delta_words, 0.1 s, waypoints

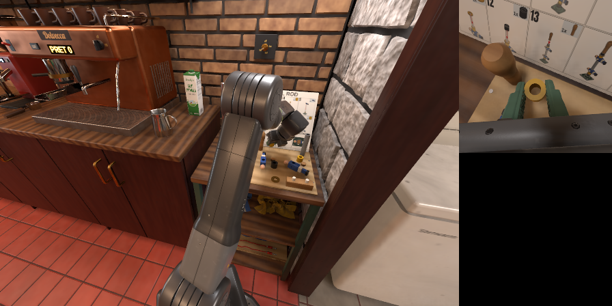R 210 471 740, -17 77 62, 97 0 26, 26. Base. Camera 530, 0 59 81, 100 0 0

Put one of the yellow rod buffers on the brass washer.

R left 29 up 60 near 32 tipaway 0 close 26 B500500500
